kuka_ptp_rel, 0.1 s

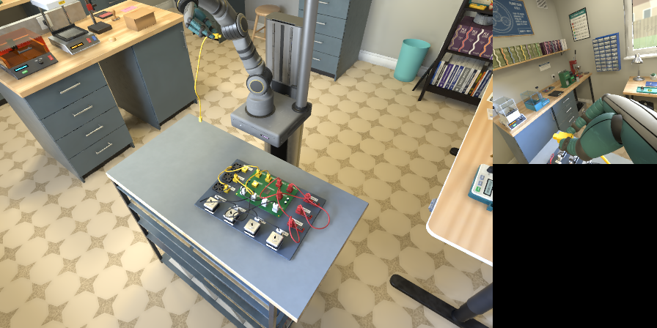R joints 68 19 84 49 29 85 25, 418 107 1397, -20 82 -54, 97 23 0, 1, tips 14 29 105, 13 49 106, 5 38 52. Torso joints 509. Base. Camera 1008 719 1758, -51 -45 -73, -62 78 -5

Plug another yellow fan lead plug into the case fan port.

GRIP(0.0)
